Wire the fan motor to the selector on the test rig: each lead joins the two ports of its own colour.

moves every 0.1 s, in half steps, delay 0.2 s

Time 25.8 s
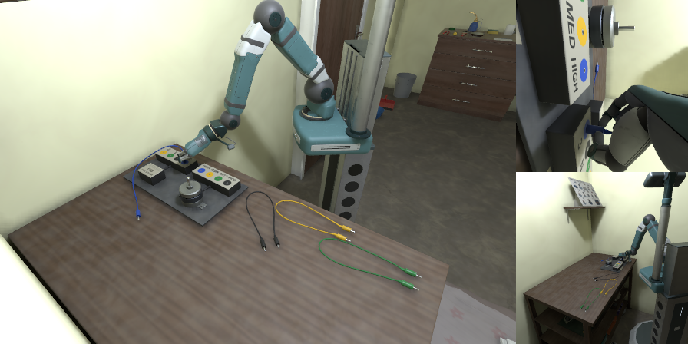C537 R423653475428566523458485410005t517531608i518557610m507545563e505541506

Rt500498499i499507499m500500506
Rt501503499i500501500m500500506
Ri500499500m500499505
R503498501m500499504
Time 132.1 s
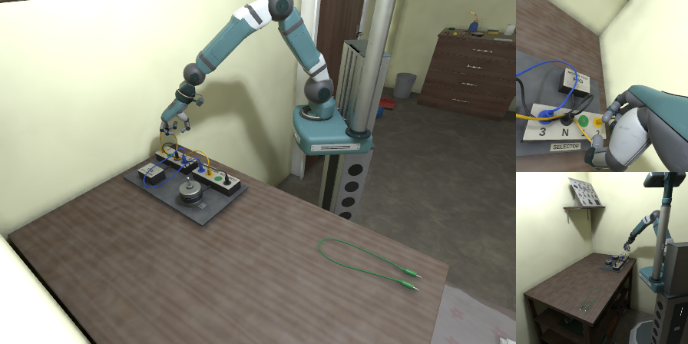C537 R418637492506599509406508467014t517526606i517567607m507544575e514532518

R597482424489494501500
R601498420488492499500
R602500417488490499500
R604502416488488499500
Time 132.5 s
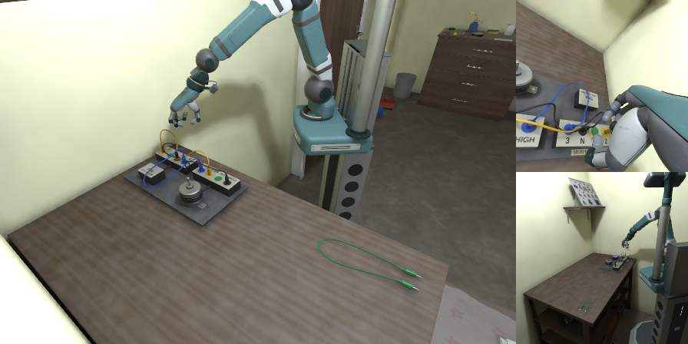C537 R434622480504600503407505463014t517526606i517567607m507544575e530526519

R604502416487488500500
R604500416486486498500
R606500416488486497500
R606502416487484495500
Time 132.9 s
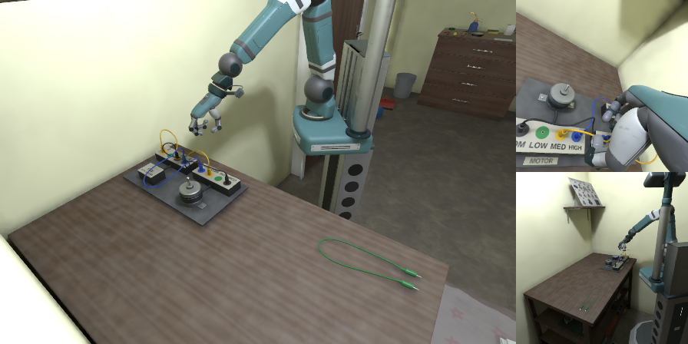C537 R455622463504600496410501455014t517526606i517567607m507544575e541523520

R605504414487484495500
R605508414488482494500
R605514414488482494500
R606524416488482493500
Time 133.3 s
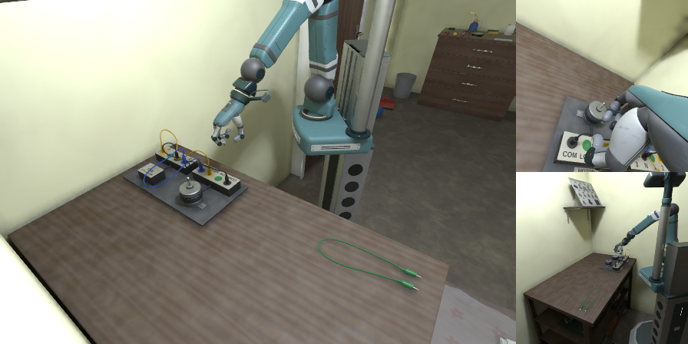C537 R476622447506599487416499446014t517526606i517567607m507544575e548522522

R604532416488482493500
R603540419489482492500
R601544420489484492500
R601544420489484490500
